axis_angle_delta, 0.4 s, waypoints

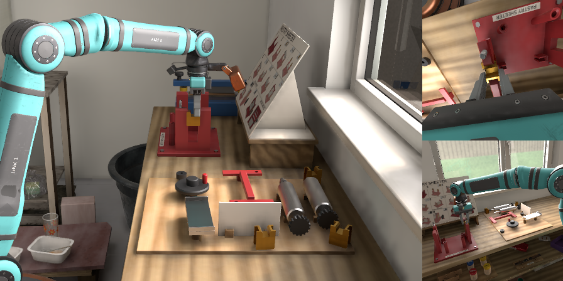R 371 664 929, 0 0 -100, -39 92 0, 27. Base. Camera 994 -902 1459, -32 88 -35, 94 35 2

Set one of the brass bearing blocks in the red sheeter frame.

position: 0.0 0.0 -4.8; rotation: 0.01 0.11 0.99 0.5; gripper: 0.0
base: 0.0 0.1 0.0
